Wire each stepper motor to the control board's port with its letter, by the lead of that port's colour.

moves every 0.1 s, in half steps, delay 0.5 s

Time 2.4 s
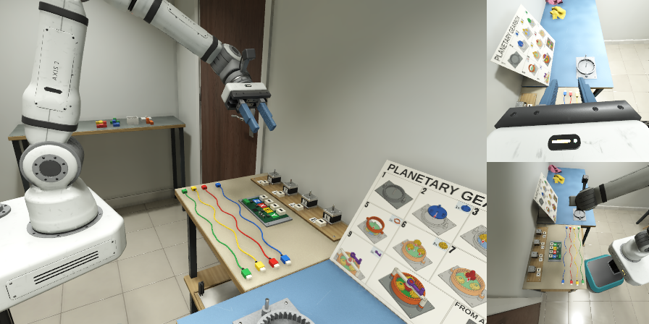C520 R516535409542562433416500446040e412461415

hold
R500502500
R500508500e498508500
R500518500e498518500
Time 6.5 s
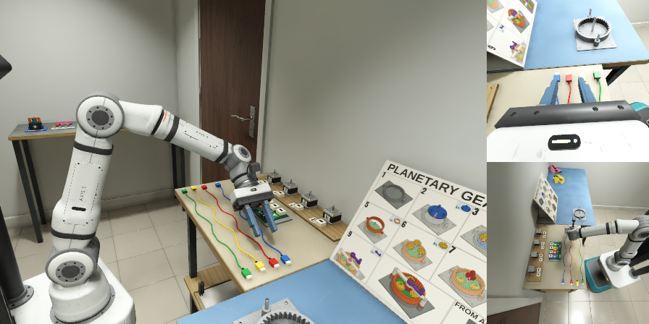C520 R520604405538561431413500451040e417532416

R518534465
R521542458500498500500
R518548465
R511548480
R504538493
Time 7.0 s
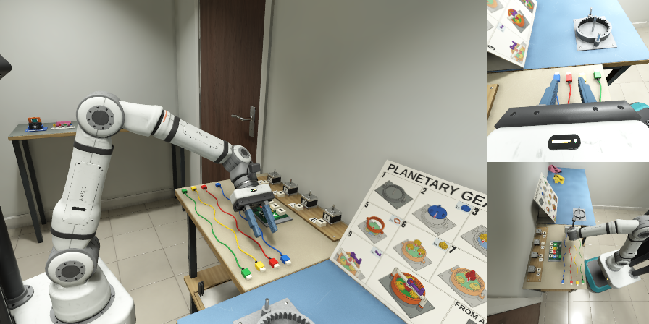C520 R520604404538561431413500451040e418532416

R501524496500500498500
R498512500
R500506500
R500504500
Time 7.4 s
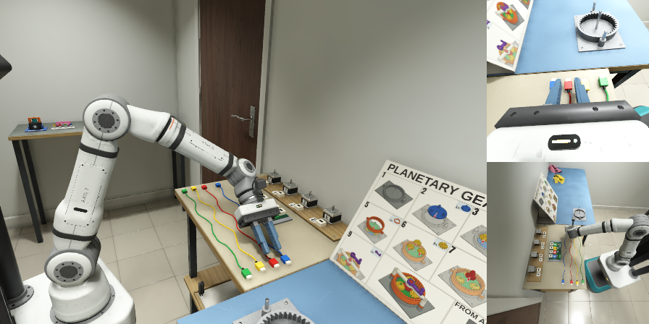C520 R524613396539562431413500451025e423534415

hold
hold
R500504500500500500475
hold
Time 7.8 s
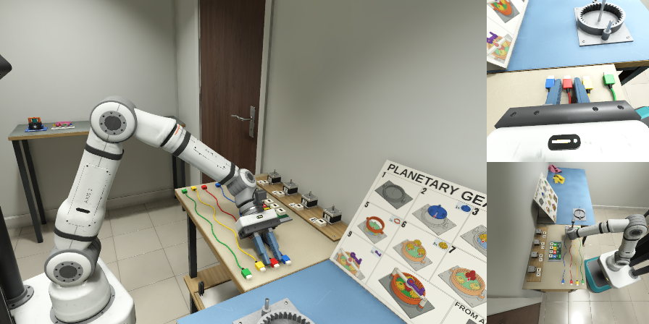C520 R524619395539561431413500451025e425535415

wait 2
R502494500
R502478500
R500454508511508496500
R496432520530522492500
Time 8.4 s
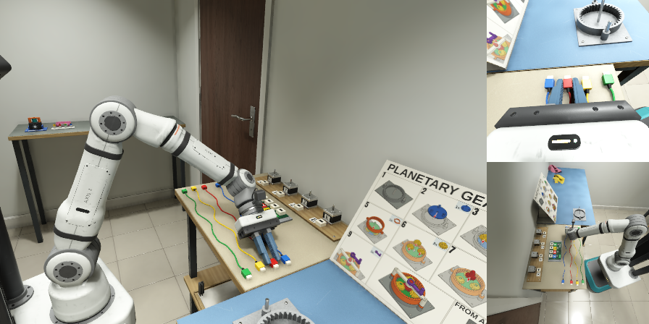C520 R524619395539561431413500451018e426535415

R493422533545532489500
R492420545552538487500
R493428562552540485500
R489440578554540485500
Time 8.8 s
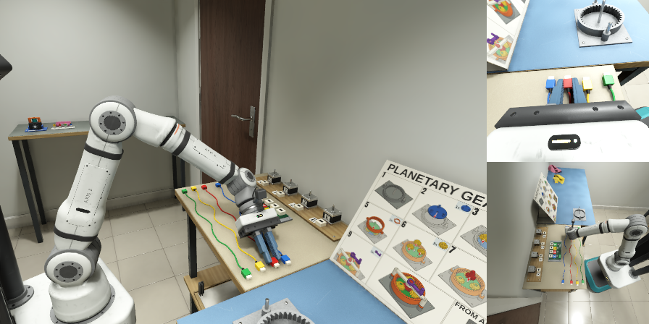C520 R524617395539561431413500451017e425534415

R489456590554540485500
R489472598554540485500
R488486604554540487500
R487494606554540487500
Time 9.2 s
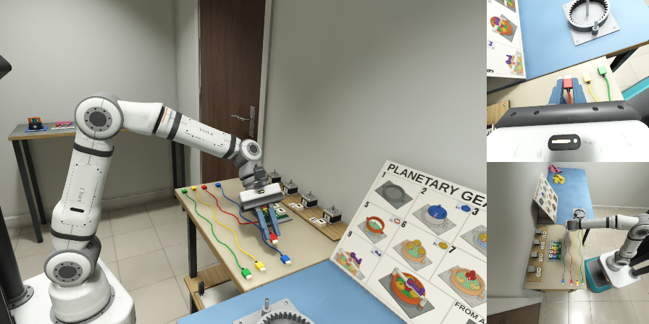C520 R523602402531577444406519473017e418532413

R489502606554540485500
R489506606554540485500
R489508606554540485500
R492512605554540485500
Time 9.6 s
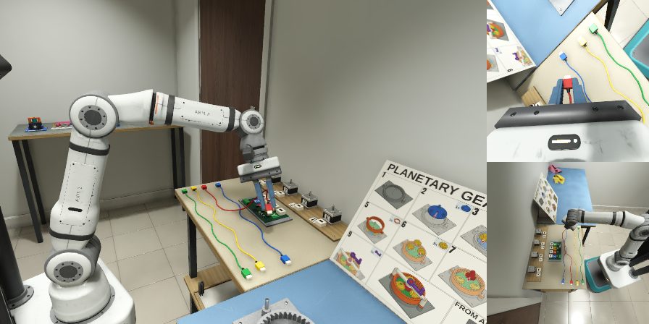C520 R521591420528591469406533512017e416531413

R495526597554540485500
R504544587554540485500
R514560567546536485500
R524568542533524491500
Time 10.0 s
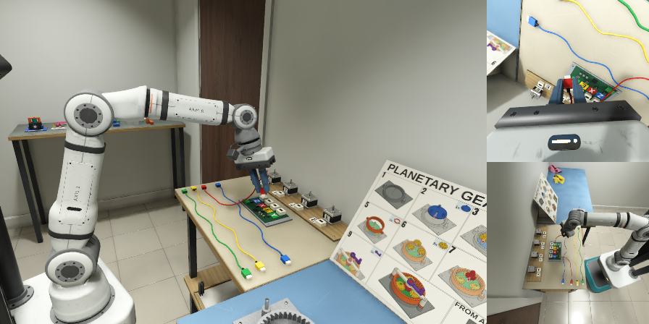C520 R518591443533594498419530551017e412530413

R527564524518512494500
R527548516507506497500
R522528513
R520516511
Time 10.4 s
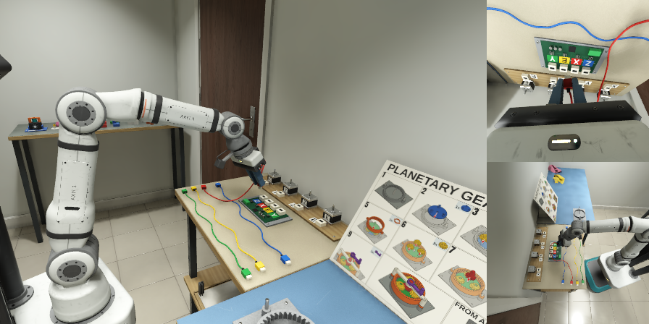C520 R518596464547586522442511580017e408530413

R515510507
R509504506
R503500503
hold
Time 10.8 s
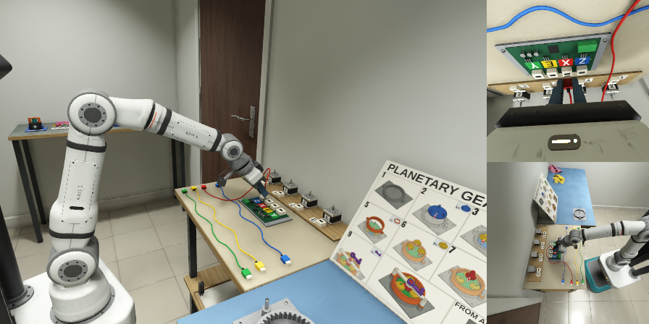C520 R523608471554579529452500588017e413531416

R500502500
hold
hold
hold
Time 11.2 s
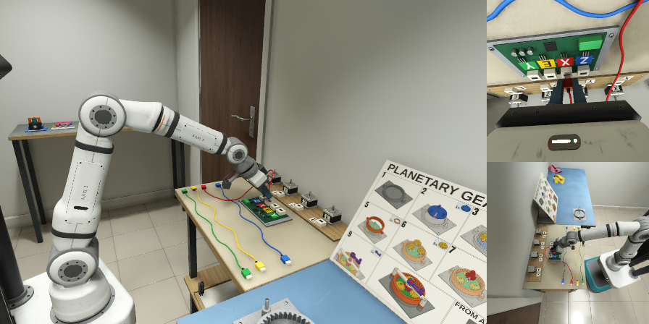C520 R527610473554579529452500588017e417532418

R502500498500498498500
R504502499501498496500
hold
R500504500
R500508500
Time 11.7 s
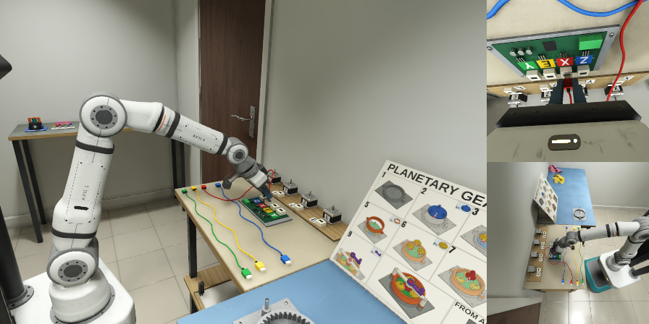C520 R527611473554579529452500588017e417532418

R500512500
R500514500
R500518500
R500524500
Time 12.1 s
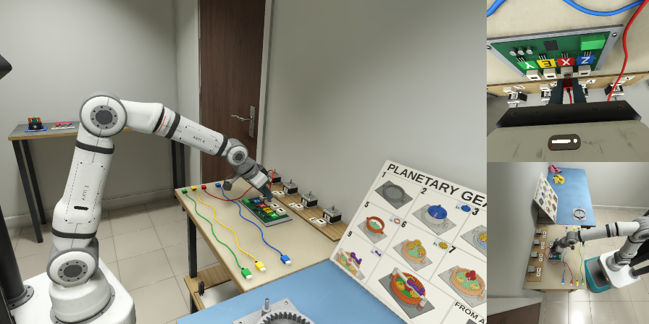C520 R528611473555578530451501587017e417532418

R500528500498500502500
R500532500
R500536500
R502534500
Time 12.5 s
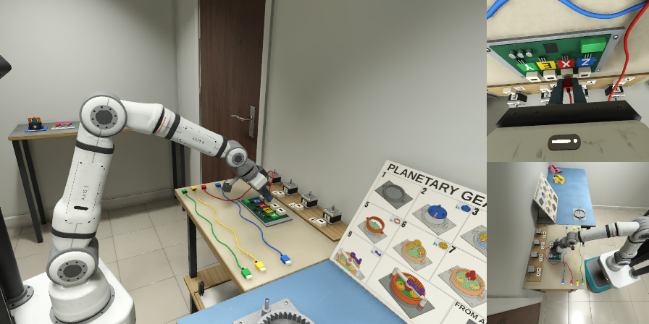C520 R528612473556577531451501587017e417532418

R500530500
hold
hold
R500518500
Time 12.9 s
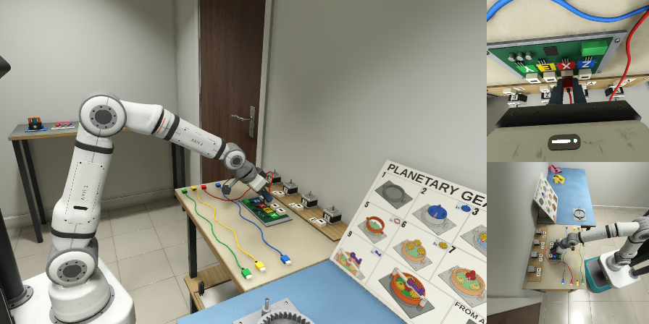C520 R528614473557576531451501587017e417532418

R500506500
R500500500
R500496500
hold
hold
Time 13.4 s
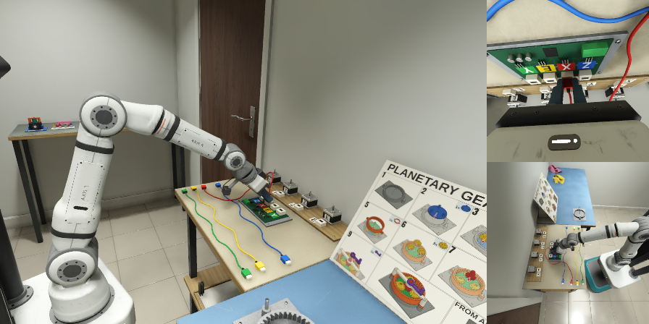C520 R528614473557576531451501587017e418532419

R500496500500500500511
hold
hold
hold
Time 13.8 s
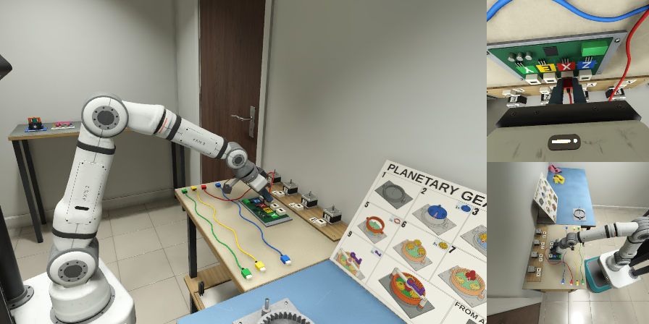C520 R528614473555578530451501587017e418533419

hold
hold
R495494497
R486480491
R474460488503506507500
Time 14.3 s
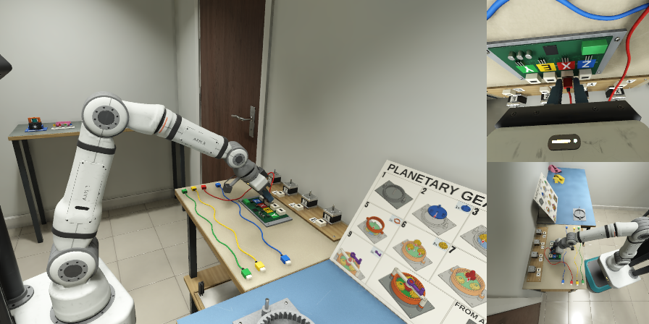C520 R528613473555578530451501587026e418533419

R459446489508516520500
R451440498513526534500
R449442507515534542500
R447452517518540549500
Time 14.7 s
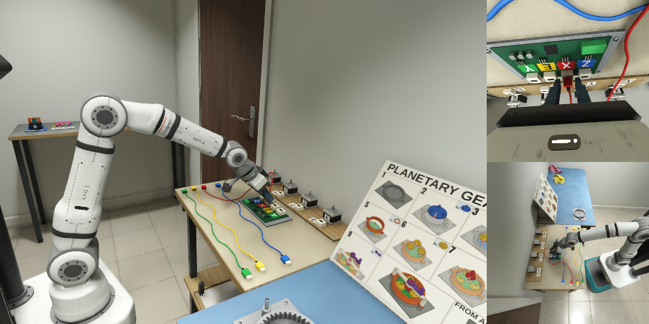C520 R527612472555578530451501587028e417532418

R442458522519542553500
R437464527519542553500
R432474530520542551500
R429484534520542551500
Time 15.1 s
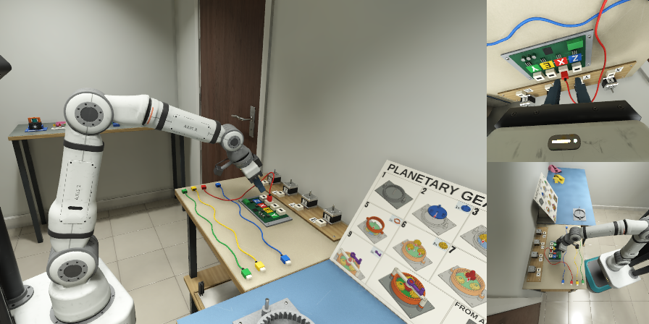C520 R518601471545584528465488593028e411530415

R427490535519542553500
R427498535519542553500
R429506536520542551500
R431512534520540551500
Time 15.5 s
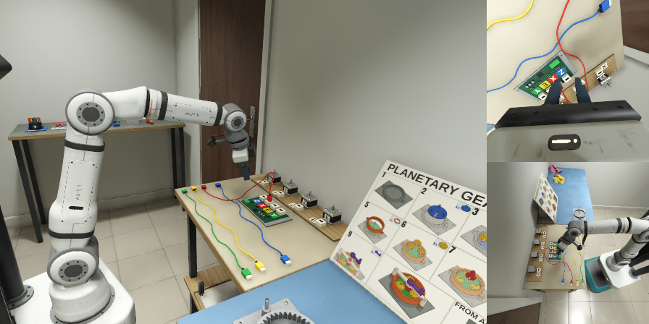C520 R505592476521593531503468595028e411530416

R436522533519540553500
R440532530519542553500
R447540527520542551500
R456540525518538547500
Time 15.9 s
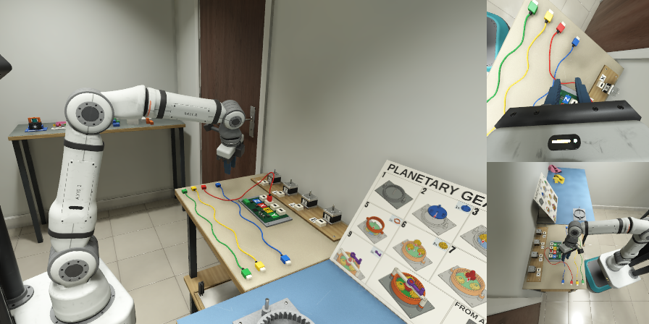C520 R490591483497591541545464582028e410530416

R467536519514532540500
R477528513510524529500
R484518509508516520500
R491510504504510511500
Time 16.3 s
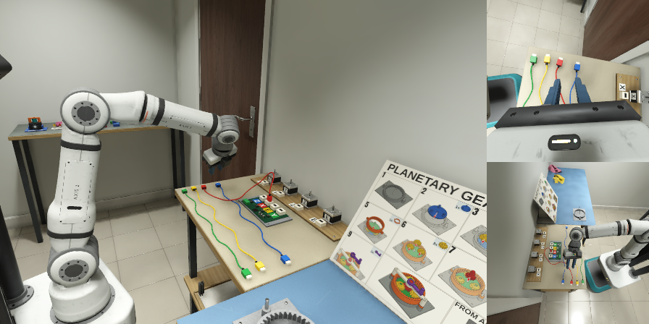C520 R476597490480579558578478558028e409530415

hold
hold
hold
R496510511
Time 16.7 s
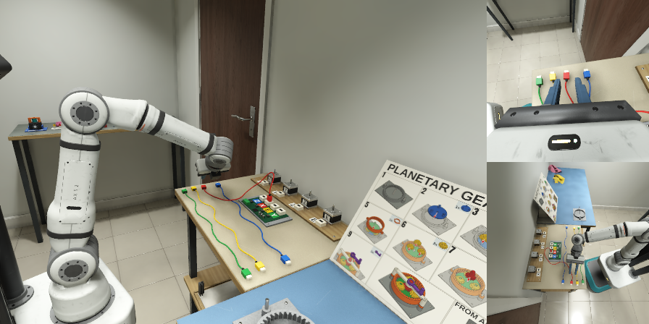C520 R470604494474566570592496538028e408530415

R489520524
R484534537502500500500
R483542541
R487548534
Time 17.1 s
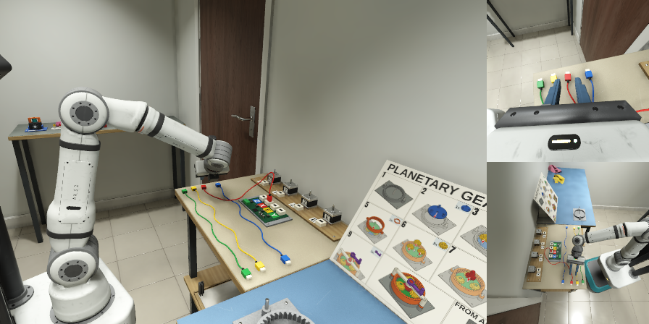C520 R469605494474565572594498535028e408530414

R489548520
R496536509
R500524502
R500512500
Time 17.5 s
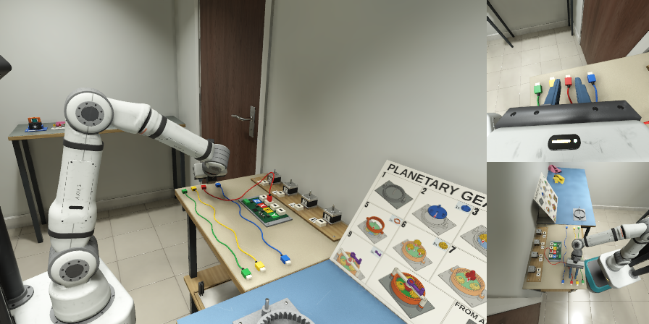C520 R467610500474564572594498535028e410530416

R500506500
hold
hold
R500504500498500500472
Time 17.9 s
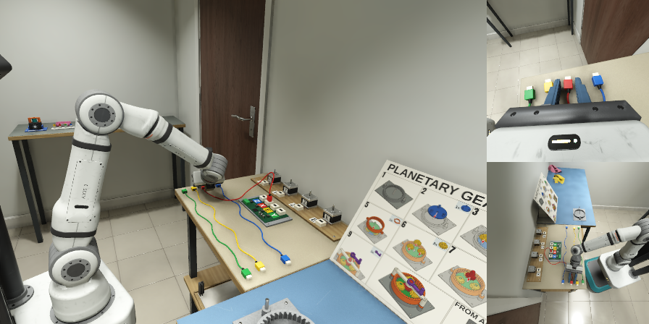C520 R465619504474564572594498535028e414532420

hold
hold
hold
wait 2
R502494500
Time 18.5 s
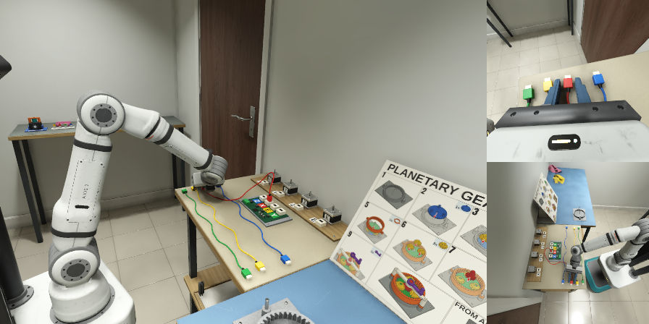C520 R465619504474564573594498535028e415532421

R502478500
R506456501496492489500
R513442499490476471500
R521438498483464455500
R529436498480460449500
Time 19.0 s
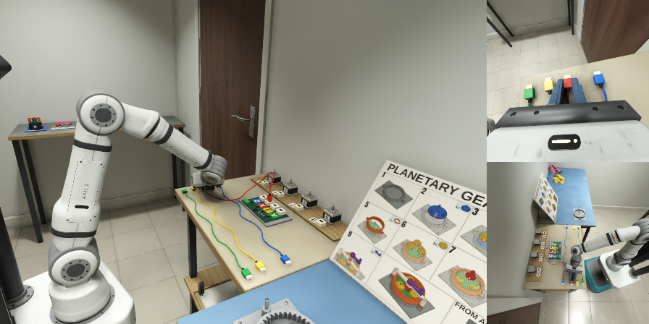C520 R465619504474564572594498535017e414532421

R539438500481458447500
R547440502481458447500
R554448504480458449500
R562456505480458449500
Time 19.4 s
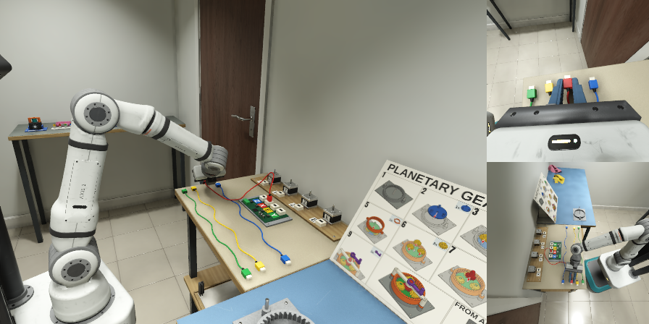C520 R466612504475569568590491543017e411531419

R572470507481458447500
R578482507481458447500
R584496508481458447500
R584504510481458447500
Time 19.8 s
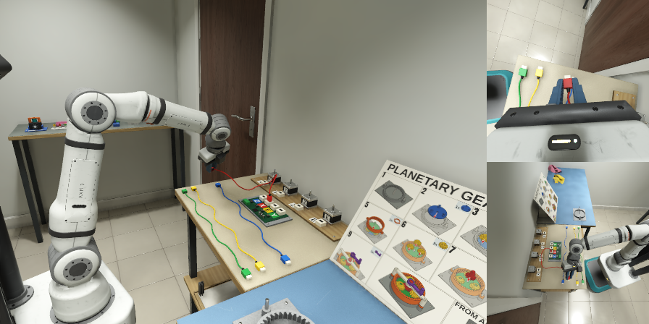C520 R474598504487585550564468570017e409531420

R583508512481458447500
R582516510481458447500
R578526511481458445500
R569538513481458445500
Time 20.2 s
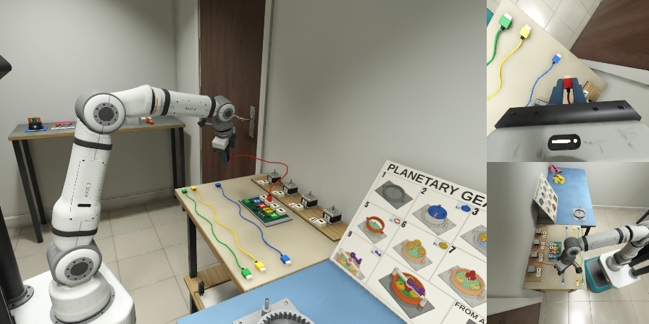C520 R489591505509593536525463589017e413532425

R558550517485464454500
R546560516489474467500
R534558513494486480500
R528546514498494491500
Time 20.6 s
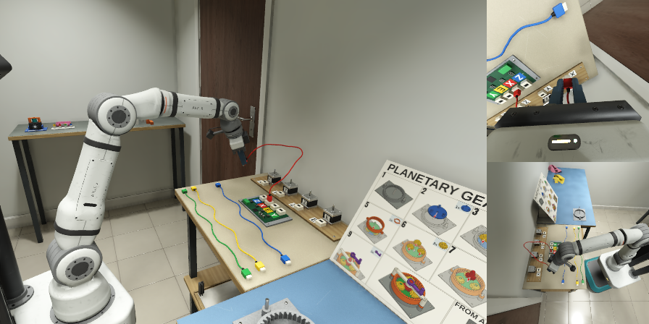C520 R507593507534589529483476596017e418535429

R524530513
R520518511
R513508507
R507502504
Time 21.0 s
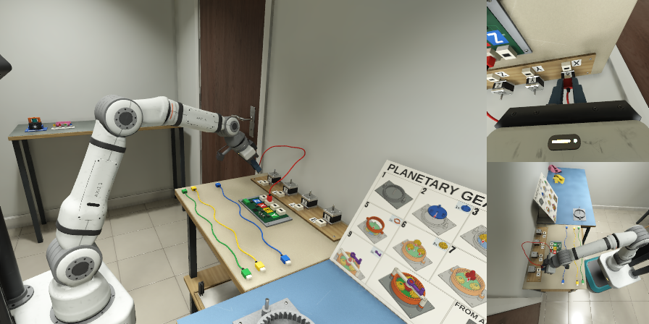C520 R520602510555578530454498589017e421536433

R505502503
R502500500
hold
hold
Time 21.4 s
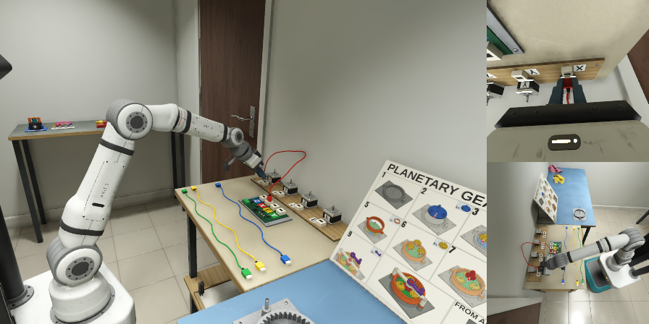C520 R526609513557576531451501587017e425539437

hold
hold
R500502500
R502506500
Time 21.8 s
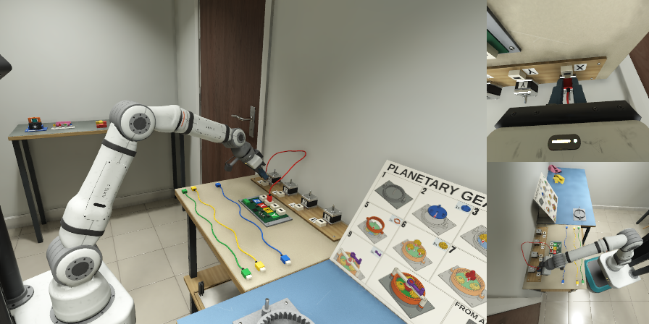C520 R527610514557576531451501587017e427540437

R502510500
R500512500
R500514500
R500518500
R500522500
R500526500
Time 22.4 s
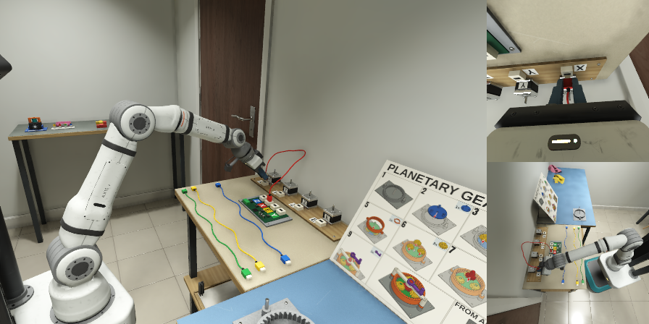C520 R527611514557576531451501587017e427540437

R500530500
R500530500
R500528500
hold
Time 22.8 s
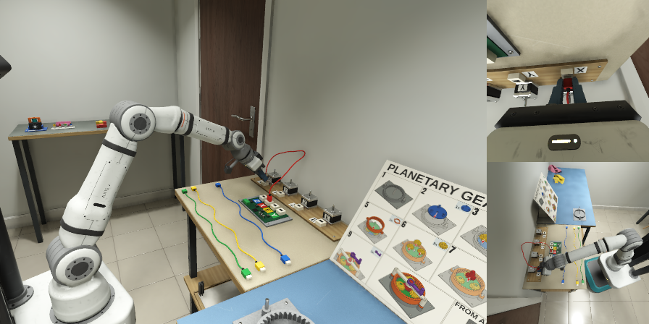C520 R527612514557575532451500587017e427540438

hold
R500516500
R500506500
R500500500
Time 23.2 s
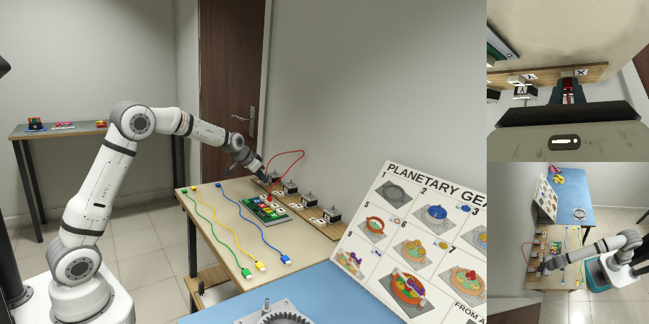C520 R527613514558575532451501587017e427540438

R500498500
R500496500
hold
hold
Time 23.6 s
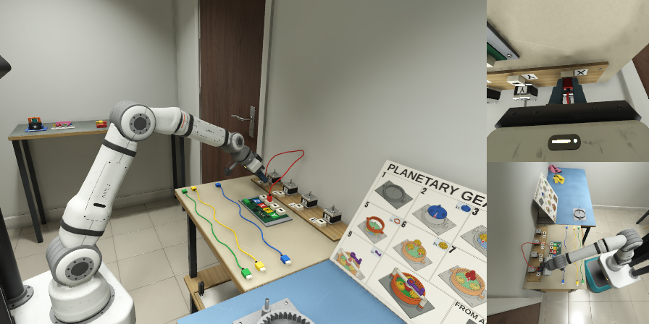C520 R527613514558575532451501587017e427540438

hold
hold
hold
R500498500500500500500
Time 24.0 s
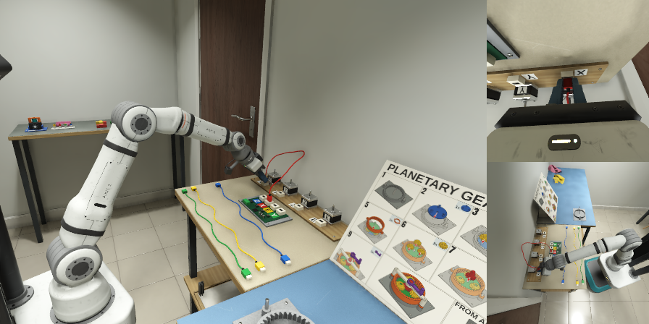C520 R527613514557576531451501587017e427541438

hold
hold
hold
R500500500500500500511
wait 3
R497494497
R487480493500500498500
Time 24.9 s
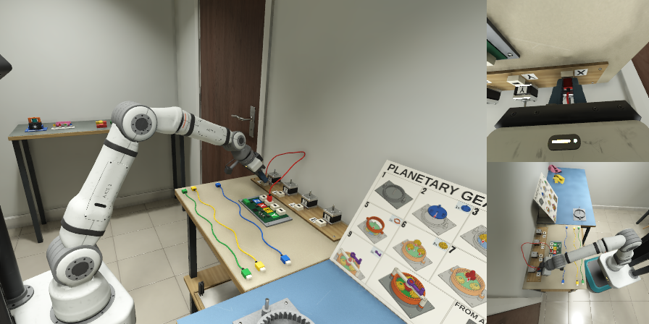C520 R527613514556577531451501587017e427541438

R474462486503504503500
R458444479506514520500
R444436474510526537500
R436436474514536548500
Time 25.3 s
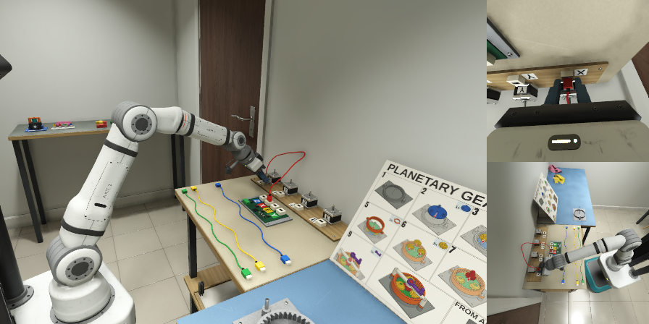C520 R527613514556577531451501587028e427541438

R432442475516540557500
R424454473517542561500
R417466470517542561500
R411478468517544561500
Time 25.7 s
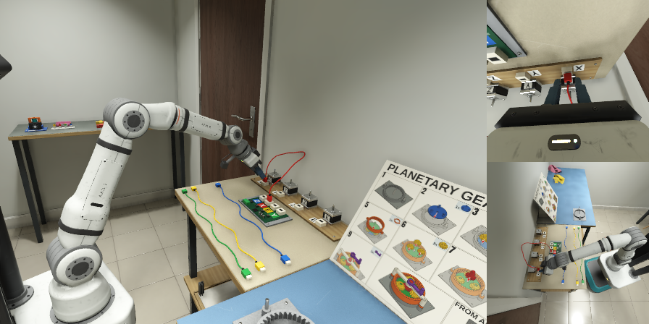C520 R522606511554579530456496590028e423538434

R409486466517544561500
R409496468517544563500
R409502468519542563500
R410512470519542562500
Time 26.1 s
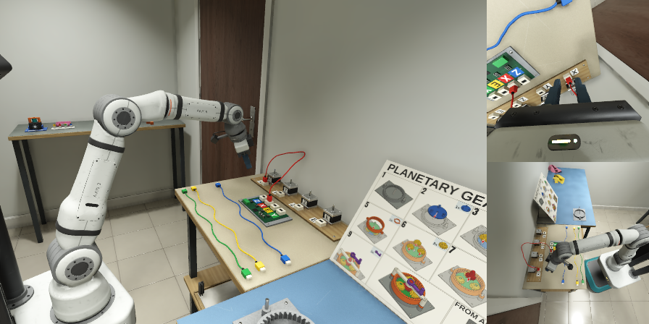C520 R507594506528591529488474596028e419535430

R414522471517544561500
R424534475516544561500
R437542478516540559500
R450544483516534550500
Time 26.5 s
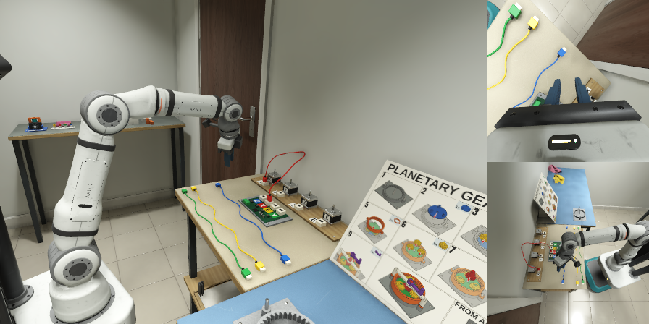C520 R488591499498593537532465588028e415532423

R464538488512528539500
R477528493507520526500
R486516497505512515500
R494508499
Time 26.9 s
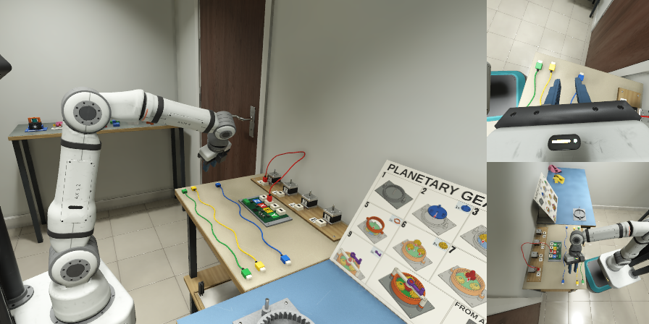C520 R470596493474580555571478567028e407530416

R498502500500500502500
hold
hold
R494508509
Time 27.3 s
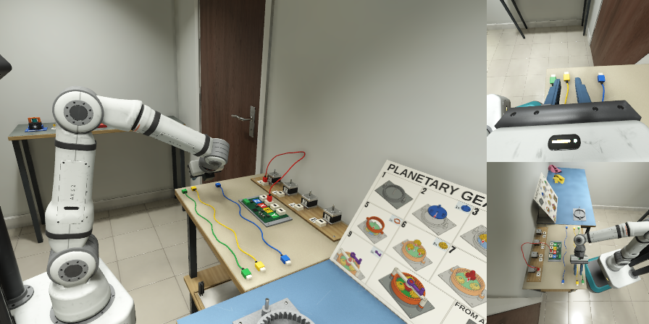C520 R461604491465564568587496549028e406529413

R487520522
R480534535500498500500
R479542540
R483548533500498500500
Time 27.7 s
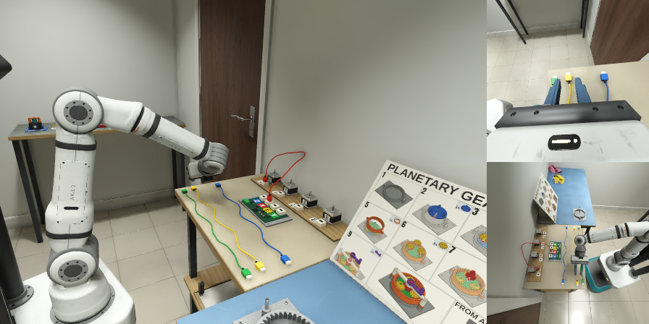C520 R461605491464563569588498547028e406529413

R488548520
R494536507
R500522502
R500512500
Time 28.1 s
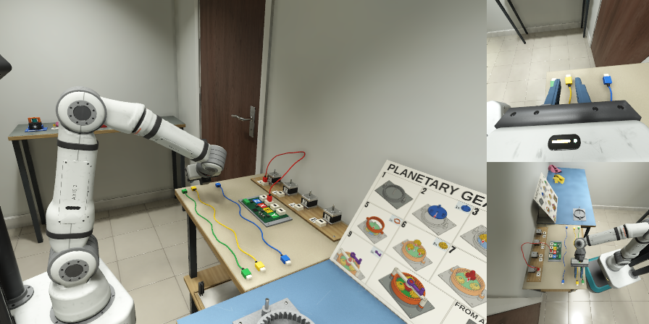C520 R458609495464563569588498547028e407530415

R500506500
R500504500
hold
hold
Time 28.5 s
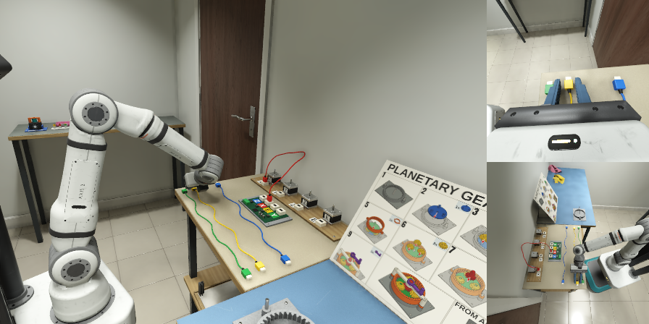C520 R456618500463563569588498548028e411531419

R500504500498500500472
hold
hold
hold
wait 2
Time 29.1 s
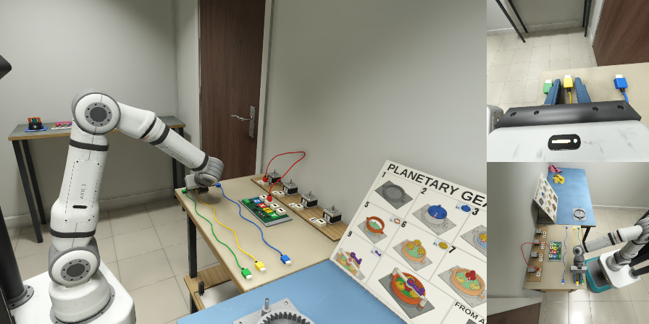C520 R456620500463562569588498548028e412531419

R500494500
R500474500
R507446495497490487500
R517424485491474467500
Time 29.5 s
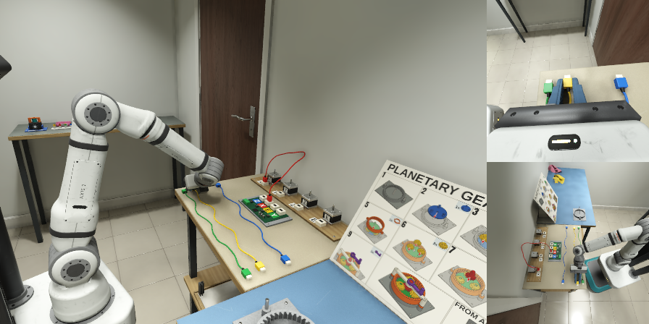C520 R456620500463563569588499548017e412531419

R534414475486464452500
R548410465484458443500
R565422457482456441500
R581442448482456441500
R597464441484456441500
